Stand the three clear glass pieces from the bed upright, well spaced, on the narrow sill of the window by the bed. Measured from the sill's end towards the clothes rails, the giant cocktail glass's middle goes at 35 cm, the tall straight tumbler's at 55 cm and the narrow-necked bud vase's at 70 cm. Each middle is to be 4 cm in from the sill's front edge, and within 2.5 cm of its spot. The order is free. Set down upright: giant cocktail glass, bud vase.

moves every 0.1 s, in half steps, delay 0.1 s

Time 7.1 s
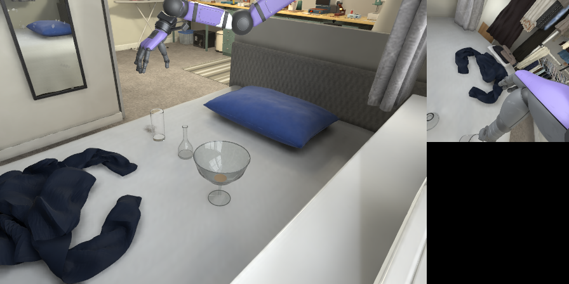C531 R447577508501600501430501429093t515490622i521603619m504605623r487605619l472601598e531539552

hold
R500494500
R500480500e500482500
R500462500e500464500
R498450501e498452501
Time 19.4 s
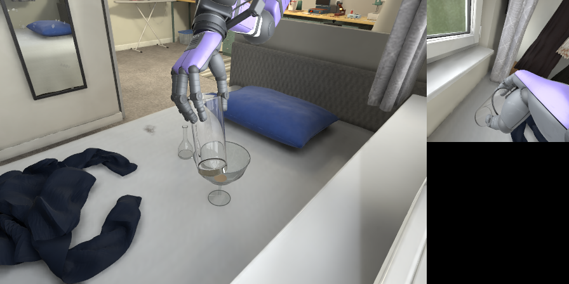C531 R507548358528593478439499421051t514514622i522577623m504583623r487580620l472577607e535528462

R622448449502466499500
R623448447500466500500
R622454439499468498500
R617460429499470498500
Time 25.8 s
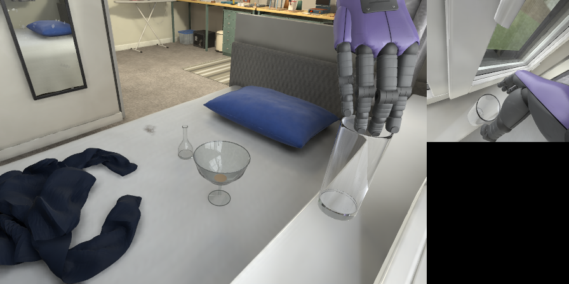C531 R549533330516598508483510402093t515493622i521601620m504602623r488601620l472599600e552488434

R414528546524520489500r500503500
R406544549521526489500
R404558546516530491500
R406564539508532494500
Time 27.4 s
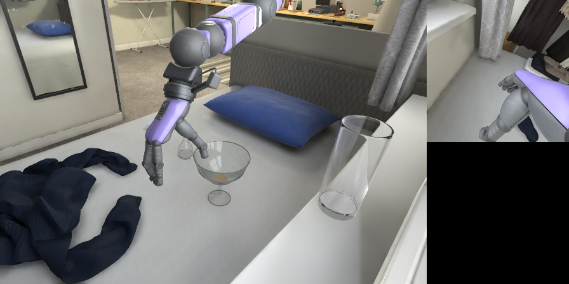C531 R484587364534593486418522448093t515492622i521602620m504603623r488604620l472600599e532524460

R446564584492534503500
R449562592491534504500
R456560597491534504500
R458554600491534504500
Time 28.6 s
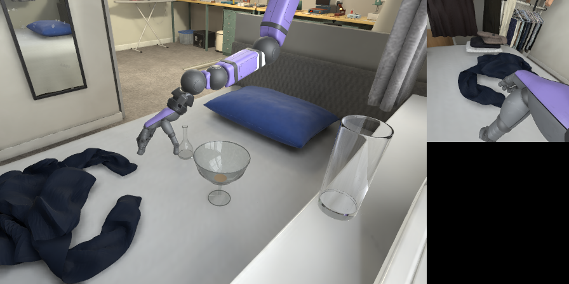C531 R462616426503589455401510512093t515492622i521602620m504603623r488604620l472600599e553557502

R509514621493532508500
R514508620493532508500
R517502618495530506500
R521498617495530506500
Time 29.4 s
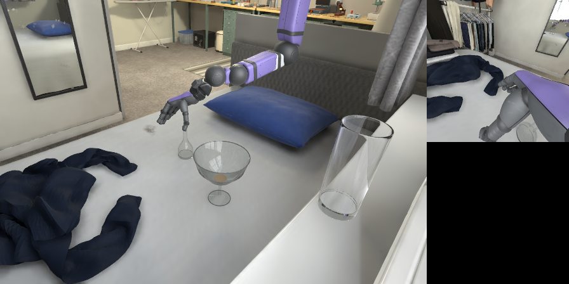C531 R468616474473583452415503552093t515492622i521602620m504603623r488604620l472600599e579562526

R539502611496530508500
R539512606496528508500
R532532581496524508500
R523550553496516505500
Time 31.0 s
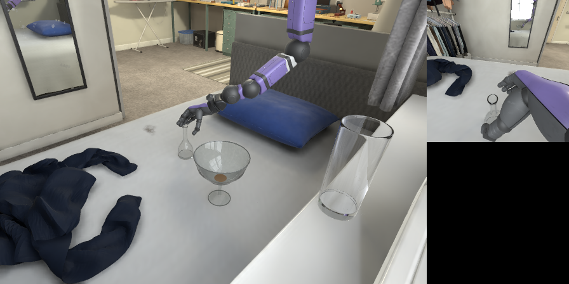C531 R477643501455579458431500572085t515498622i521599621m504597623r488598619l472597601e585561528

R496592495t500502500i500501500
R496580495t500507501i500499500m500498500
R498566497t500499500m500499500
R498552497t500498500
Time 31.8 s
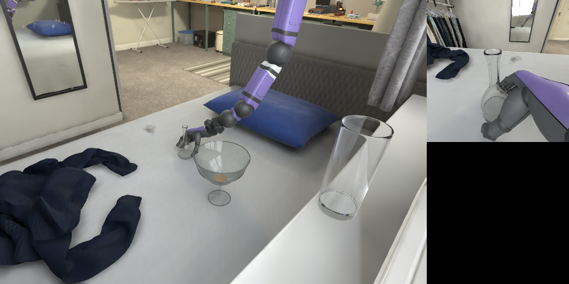C531 R476665500455579457431500572083t515499622i521597621m504597623r488598619l472596601e565561517

R500500500
hold
Rt500504500i500496501m500496500r499494500l500497501
Rt500511500i500489502m500488500r499486500l500490504
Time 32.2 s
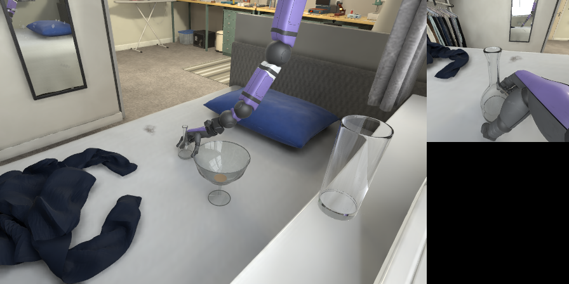C531 R476665500456579457431500572081t515499622i521595621m504596623r488596619l472596602e565561517

Rt500511500i500488502r500487500l500492503
Rt500510500i500489501m500488500r500487500l500494502
Rt500503500i500501500m500488500r500487500l500492502
Rt500497500i500502500m500500499r500498500l500495502
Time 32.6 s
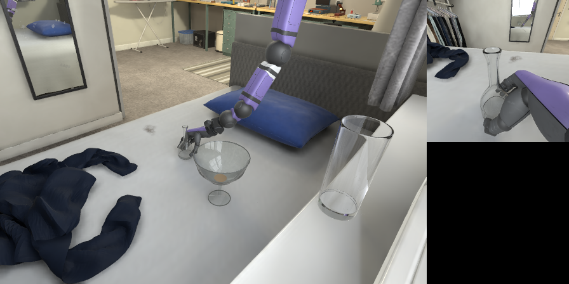C531 R476665500456579457431500572063t515507622i521585623m504583623r487579619l472585605e565561517

Rt500513499i500495500m500499499r500503500
Rt501531495i499484500m501496498r500505500
R500498500t502539491i499479499m501490498r500499500
R496484501m500488498r501494500
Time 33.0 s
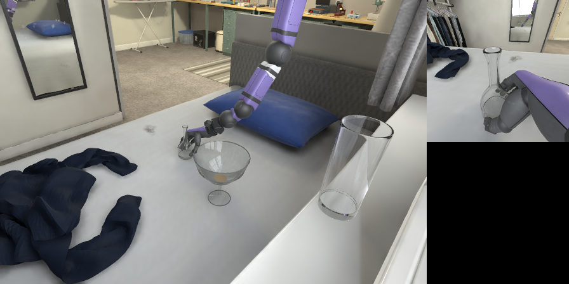C531 R476665500456579457431500572059t515510622i521585623m504585622r487582619l472582606e565561517

R492464499t503538489i500476498m500482498l501496501
R486434495502500499500
R485408487t503539488
R484394472501494502500
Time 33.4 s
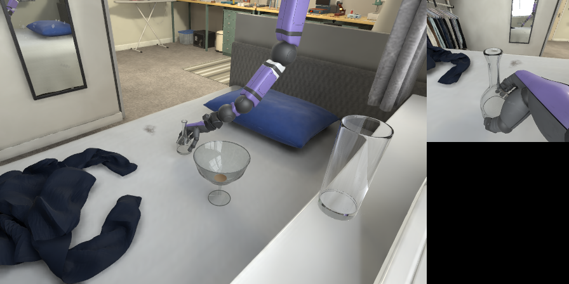C531 R474653499456579458431500572058t515510623i521582623m504584623r488580620l473579607e575562523

R484392459500490503500
R483396445498486501500
R483402432500484500500
R486412420500482500500
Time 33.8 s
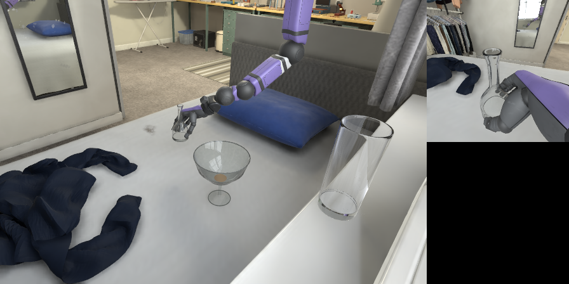C531 R471632488460579454425500566058t515510623i521582623m504584623r488580620l473578607e581562527

R489422410498480501500
R494432404498478501500
R498438398500478500500
R505442395500478500500
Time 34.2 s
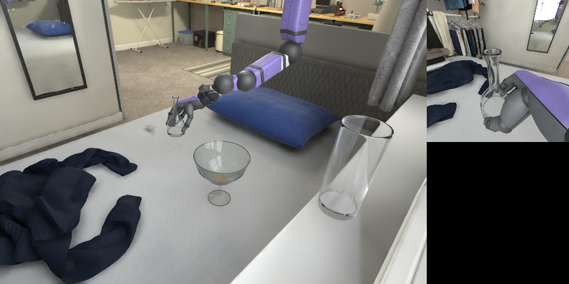C531 R470618469467579449416500555058t515510623i521582623m504584623r488580620l473578607e577562525

R512444397500478500500
R522446397500478500500
R528446398498478501500
R535448400500478500500
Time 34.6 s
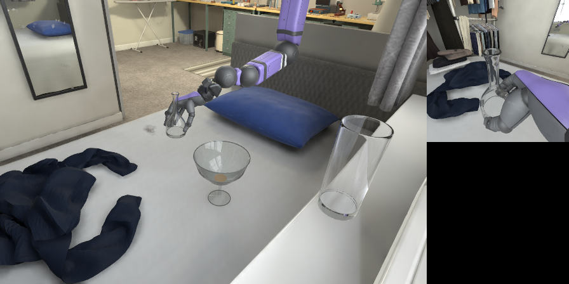C531 R474607447475579444409500541058t515510623i521582623m504584623r488580620l473578607e572562520

R540450404500478500500
R547450404500478500500
R552450407500478500500
R558450411499478498500
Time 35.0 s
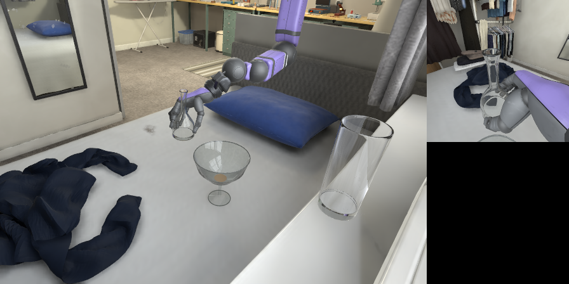C531 R484597428484579441404500527058t515510623i521582623m504584623r488580620l473578607e570561514

R563452414499478498500
R569452419500478500500
R573454421500478500500
R577454426500476500500
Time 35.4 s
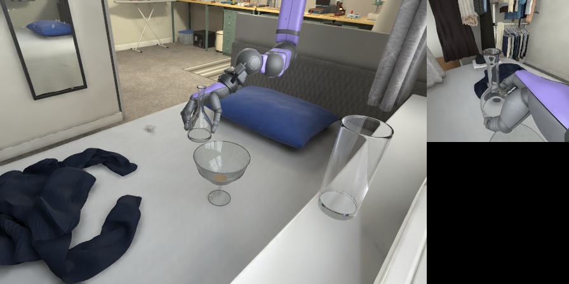C531 R498587411493579439401500512058t515510623i521582623m504584623r488580620l473578607e569560507

R579456429500476500500
R585454433500476500500
R590454436499476498500
R592456442499476498500
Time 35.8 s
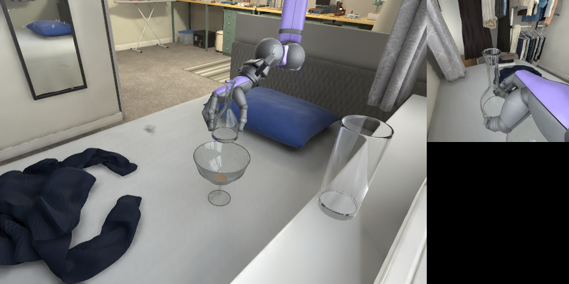C531 R516578397504579439400500495058t515510623i521582623m504584623r488580620l473578607e570559500

R593456447500476500500
R597456449500476500500
R598456450500476500500
R599460455500476500500
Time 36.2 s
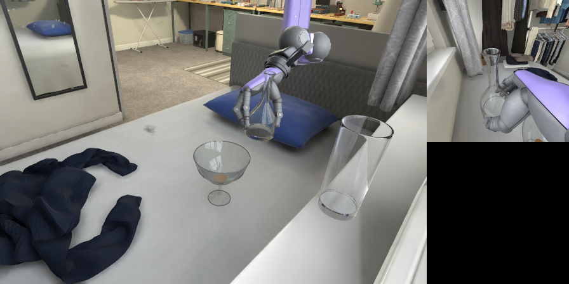C531 R536569387514579440402500478058t515510623i521582623m504584623r488580620l473578607e574557493

R598460453500476500500
R599462452500476500500
R599464445500476500500
R594472436500476500500
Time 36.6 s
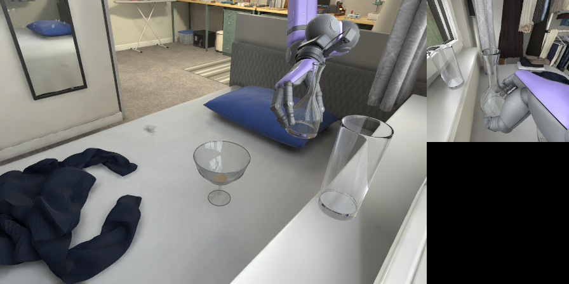C531 R556562377523579443408500462058t515510623i522582623m504584623r488580620l473578607e579554485

R585480427500480497500
R576490422500482497500
R566502422500486500500
R550520437500490500500
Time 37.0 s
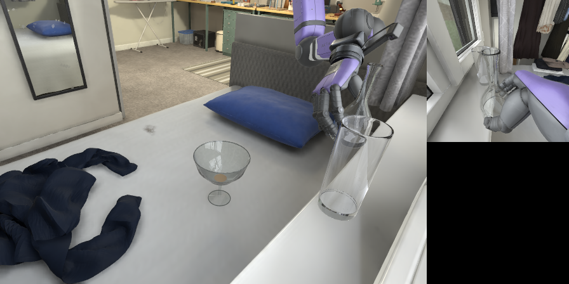C531 R573560362531579447413500451058t515510623i522582623m504584623r488580620l473578607e583549475

R537530456499492498500
R520534480
R507528492
R500518500
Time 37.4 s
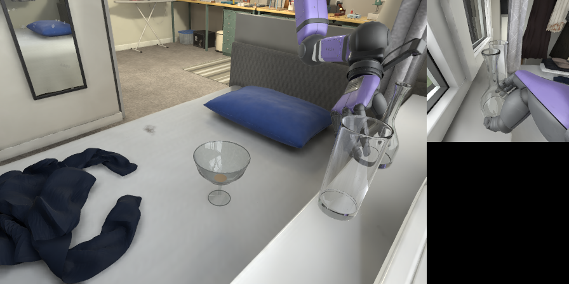C531 R578566356533579448415501447058t515510623i522582623m504584623r488580620l473578607e584548475

hold
hold
hold
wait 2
R500502500
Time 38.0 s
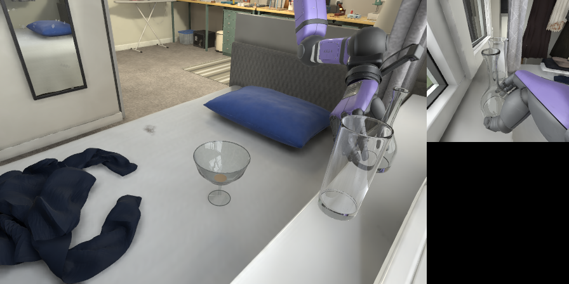C531 R578567356533579448415501448058t515510623i522582623m504584623r488580620l473578607e583549475

R500506500
R500510500
R497510500
R499510498
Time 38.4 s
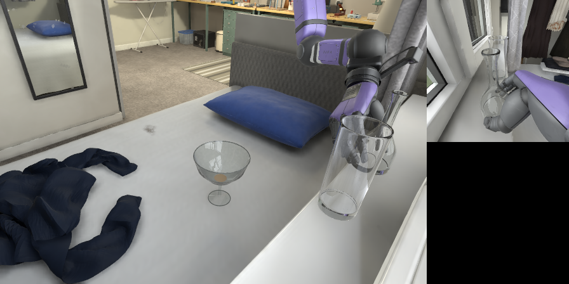C531 R578569356533579448415501448058t515510623i522582623m504584623r488580620l473578607e583549476

R500510500
R500512500
R500512500
R500498500m501484497r499495499
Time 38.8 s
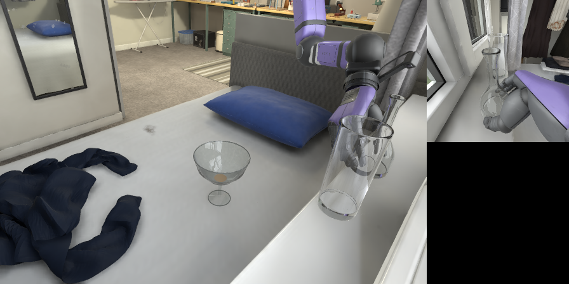C531 R578570356533579448415501448058t517510623i522583623m504584623r488580620l473578607e583549477

hold
hold
hold
hold
hold
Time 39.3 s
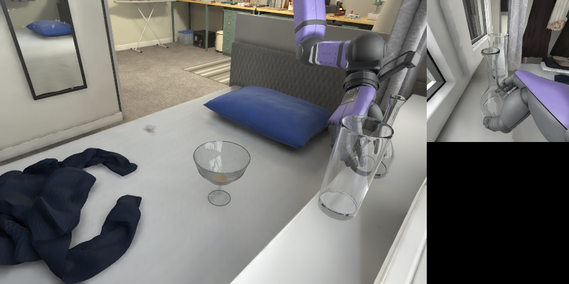C531 R578570356533579448415501448058t517510623i522583623m504584623r487579619l473578607e583549476

R500500500t500533491i499482499m501487498r501497500
Rt500513498i500493500m500495499r500499500
Rt500499500i500501500m500501500r500501500l500501500
Rt500498500i500502500m500502500r500502500l500502500
Rt500497500i500503500m500503500r500503500l500504499
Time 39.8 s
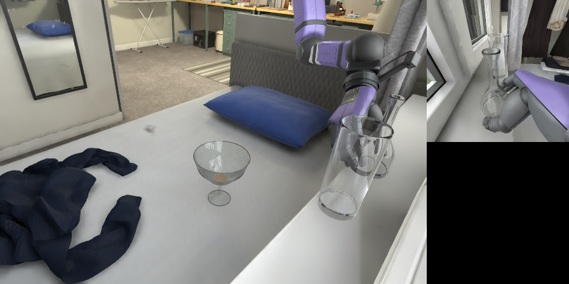C531 R578570356533579448415501448063t516508623i522585623m504586623r487581619l473579607e583549476

Rt500497500i500503500m500504500r500504500l500505499
Rt500489498i500510498m500510499r500512500l500510497
Rt499489498i500513497m500511499r500515500l500513496
Rt499493499i500508498m500507500r501512500
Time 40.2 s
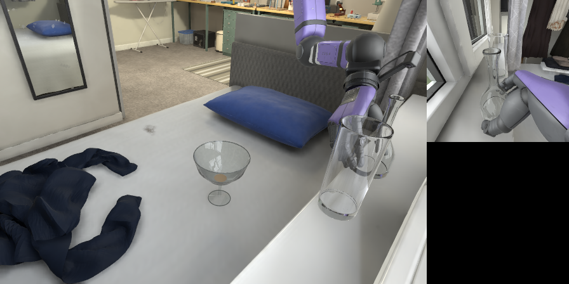C531 R578570356533579448415501448082t516498622i522595621m504595623r487592620l473590604e583549476

Ri500502499l499507497
R498500501t499501500
R493492510
R484482522t500501500
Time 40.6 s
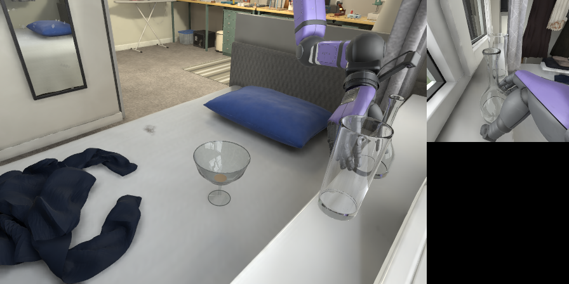C531 R578570357533579448415501448086t515497622i522597620m504598623r488598619l472597601e583550477

R473466541
R464456555
R463454561
R466458554
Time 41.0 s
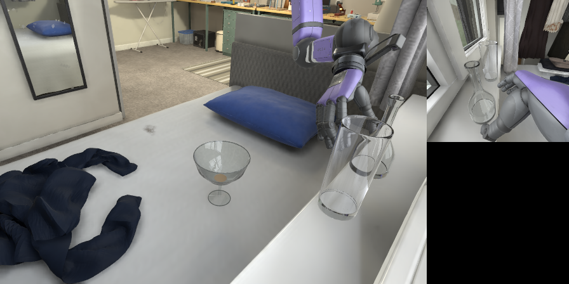C531 R571562366533579448415501448085t515497622i522597620m504598623r488598619l472597601e581552481

R476466541
R483476528501500502500
R491490514
hold
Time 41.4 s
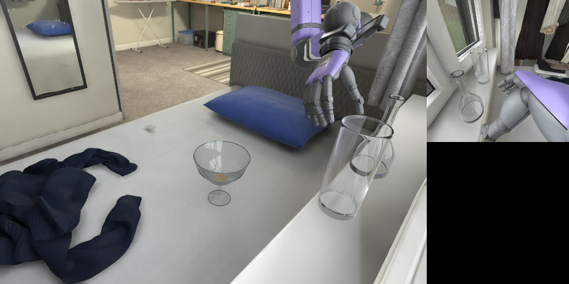C531 R568556373533579448415500447085t515497622i522597620m504598623r488598619l472597601e581552482

hold
hold
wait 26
R488498511500502500500t500505500i499485503m500496500r500495500l500496502
R473500528500506500500t500512500m500489500r500488500l500491504
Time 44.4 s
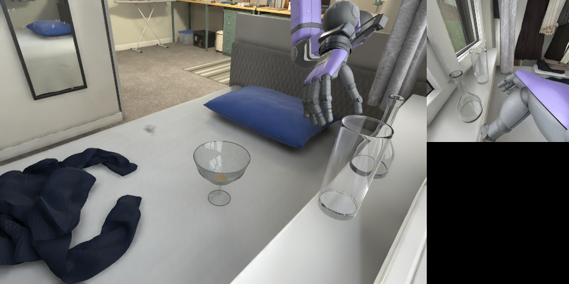C531 R567556373533579448415501448085t515497622i522597621m504598623r488598619l472597601e580552482

R456504551500508507500t500512500m500489500r500488500l500490504
R444512568503508513500t500510500m500490500r500490500l500495502
R439522582505506519500i500496500m500501500r500495500l501496501
R442532589504504522500t500497500i500501500m500497500
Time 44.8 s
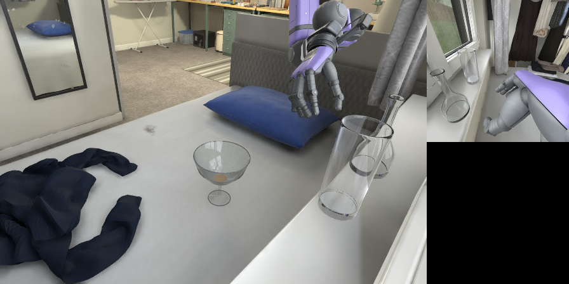C531 R558558384525581447412496452058t515511622i521582623m504585623r488584620l472587605e578556490

R452544595505502526500t500499500i500501500
R459552594506502528500t500501500
R466558591507500530500t500503500i500501500m500499500
R474562591510498530500t500515498i500495500m500495499
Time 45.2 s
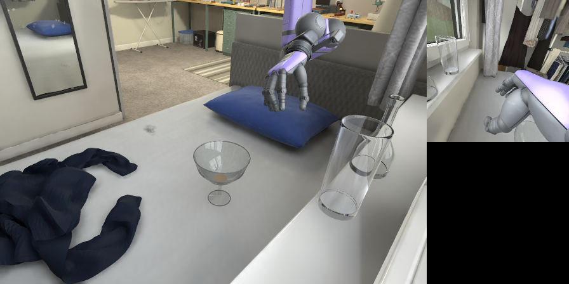C531 R547567403509586450414482453057t515511622i521583623m504583623r488583620l473585605e575561512

R478568590511496531500t499501500i500501500m500499500l500501500
R481568587510496530500i500501499l499500500
R481572587510498530500l500499500
R483574586512498529500
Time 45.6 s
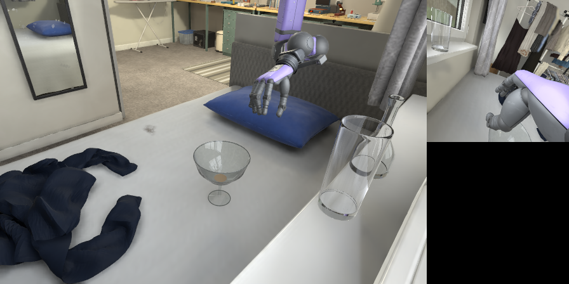C531 R542581421491590457421467448053t515514622i521583623m504582623r488583620l472585606e572561536

R482578582512500529500
R481584577512500526500
R481590565511502521500
R481594555512502519500
